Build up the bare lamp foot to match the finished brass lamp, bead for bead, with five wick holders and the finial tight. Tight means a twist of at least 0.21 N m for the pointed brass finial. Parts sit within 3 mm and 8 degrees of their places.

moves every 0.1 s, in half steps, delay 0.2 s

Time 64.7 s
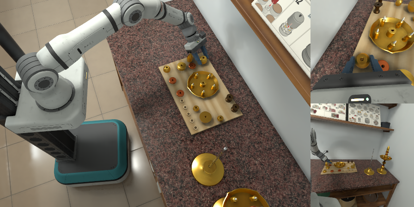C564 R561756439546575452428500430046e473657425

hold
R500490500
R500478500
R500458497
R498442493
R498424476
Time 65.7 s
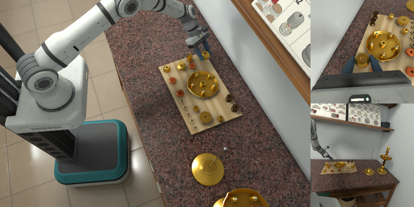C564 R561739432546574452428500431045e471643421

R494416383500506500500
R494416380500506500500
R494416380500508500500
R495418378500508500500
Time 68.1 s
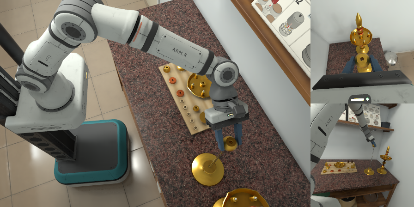C564 R552673297519575436404500471045e456599355

hold
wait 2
R499500501
R499504501
R500508503
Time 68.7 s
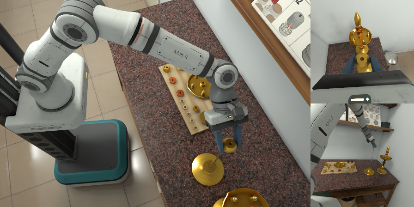C564 R552674297519574436404500472045e456599354

R500508503
R499506501
R497506500
R500504500
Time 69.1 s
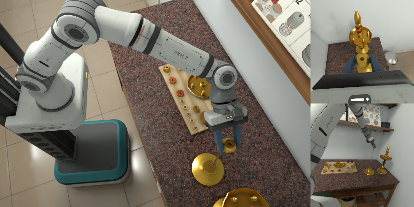C564 R552676297519574436404500472045e457600354

hold
hold
hold
hold
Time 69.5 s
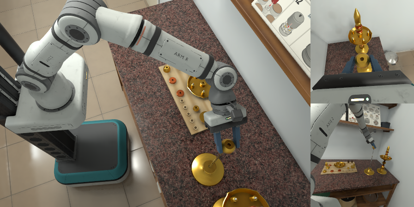C564 R552677297519574436404500472045e457600354

R499510501
R499526501
R499554501
R500574500
R500590500
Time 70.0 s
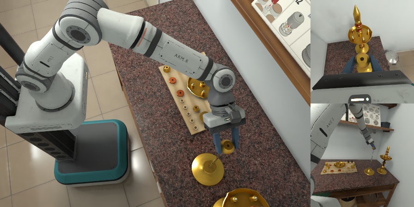C564 R552680297519574436404501472046e458601354

R499594501
R499596501
R497598500
R497598500
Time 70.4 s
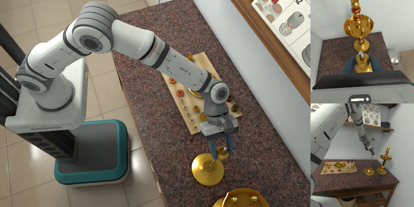C564 R552699297519574436404500472045e464606353

R496596502
R497598503
R499596501
R499594501
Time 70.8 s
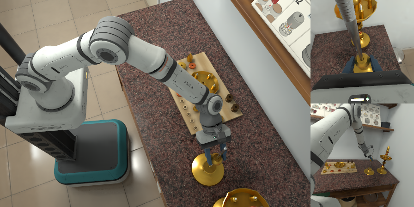C564 R552718297519574436404500472045e471616351

R497588500
R497574503
R497556503
R497530503
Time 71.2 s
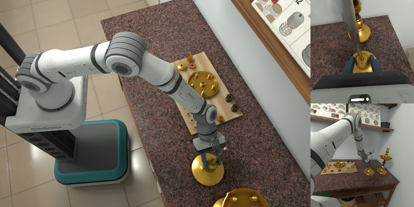C564 R552740297519574436404500472045e478628350

R497512500
hold
hold
R497498500501500501511
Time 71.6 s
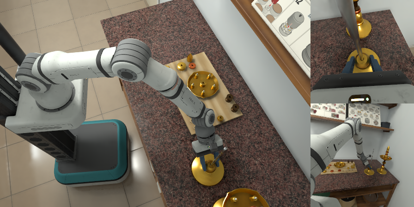C564 R553746297519574436404501472045e481633349

hold
hold
R499500501
hold
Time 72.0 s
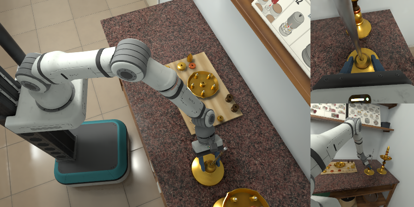C564 R552746297519575436404500472056e481633349

R497494506
R498486511
R494474521
R490466534
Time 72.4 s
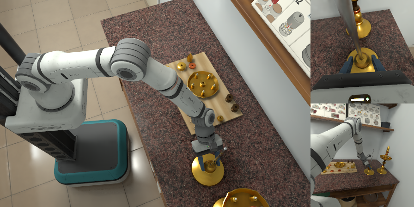C564 R552745298519575436404500472056e481633349

R485458549
R480458566
R476466582
R472474592
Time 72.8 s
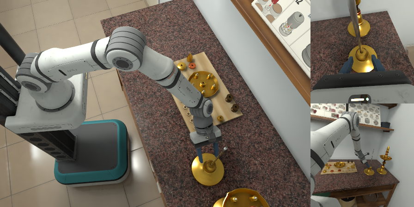C564 R550738306519575436404500472056e479627353

R470480597
R470482603499500501496
R469486605
R470490606
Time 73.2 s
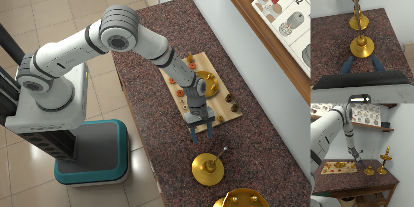C564 R544733325519575436404500472056e475619364

R472494604500502500500
R470496606
R470500606
R472504604
